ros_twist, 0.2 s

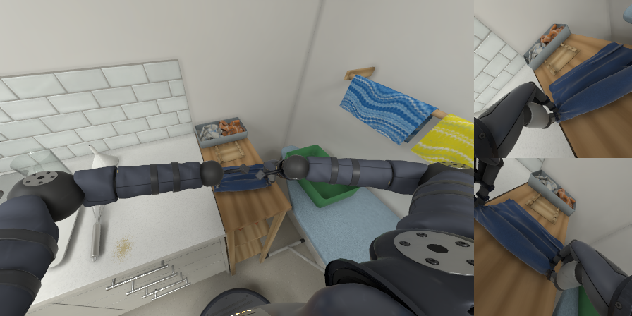R 470 -291 952, 0 1 -100, 100 -9 0, 0, tips 17 40 123, 19 54 124, 7 45 63, -10 43 56, -22 42 51. L 523 -89 961, 0 0 -100, -99 16 0, 0, tips 15 -39 125, 17 -52 126, 6 -45 63, -10 -43 56, -22 -42 51. Base. Head -20 46. Camera 126 -28 1511, 66 -24 -72, -34 -94 0

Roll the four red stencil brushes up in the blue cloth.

right_twist: {linear: {x: 0.038, y: -0.003, z: 0.016}, angular: {x: 0.00, y: 0.00, z: 0.15}}
right_gripper: {position: 0.000}
right_thumb: {thumb_x: 0.000, thumb_y: 0.000, thumb_z: 0.000}
right_index: {index_x: 0.000, index_y: 0.000, index_z: 0.000}
right_middle: {middle_x: 0.000, middle_y: 0.000, middle_z: 0.000}
right_ring: {ring_x: 0.000, ring_y: 0.000, ring_z: 0.000}
right_little: {little_x: 0.000, little_y: 0.000, little_z: 0.000}
left_twist: {linear: {x: -0.002, y: -0.002, z: -0.001}, angular: {x: 0.00, y: 0.00, z: -0.05}}
left_gripper: {position: 0.000}
left_thumb: {thumb_x: 0.000, thumb_y: 0.000, thumb_z: 0.000}
left_index: {index_x: 0.000, index_y: 0.000, index_z: 0.000}
left_middle: {middle_x: 0.000, middle_y: 0.000, middle_z: 0.000}
left_ring: {ring_x: 0.000, ring_y: 0.000, ring_z: 0.000}
left_little: {little_x: 0.000, little_y: 0.000, little_z: 0.000}
cmd_vel: {linear: {x: 0.000, y: 0.000}, angular: {z: 0.00}}
head: {pan: 0.00, tilt: 0.00}
